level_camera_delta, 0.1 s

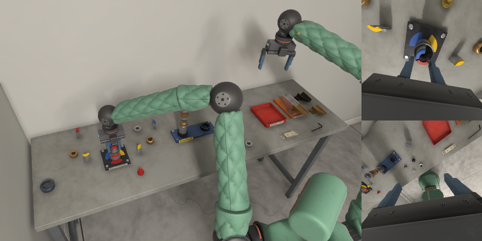R 457 621 1036, 0 100 0, 100 0 3, 110. L -251 982 829, 0 100 -1, 91 0 41, 40. Base. Camera 1078, 5 69 73, 100 -7 0

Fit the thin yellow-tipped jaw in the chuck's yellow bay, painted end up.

R500500500 L500491500500500500506 B500500500
